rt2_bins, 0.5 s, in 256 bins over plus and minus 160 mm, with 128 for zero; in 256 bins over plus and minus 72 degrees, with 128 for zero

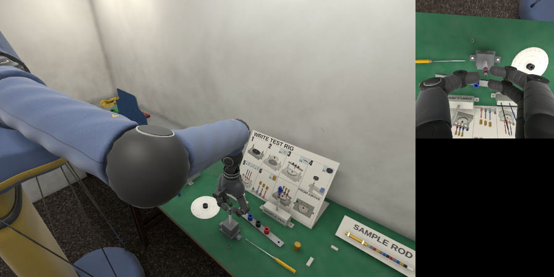R 603 -570 930, 0 0 -100, -14 99 0, 15, tips 0 -20 158, 15 18 160, -15 17 160. Base. Camera 183 -1046 1653, 48 70 -52, 80 -59 -5

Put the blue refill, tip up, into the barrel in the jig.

0 129 128 139 128 128 126 228 128 129 128 128 128 128 128 128 128 128 128 128
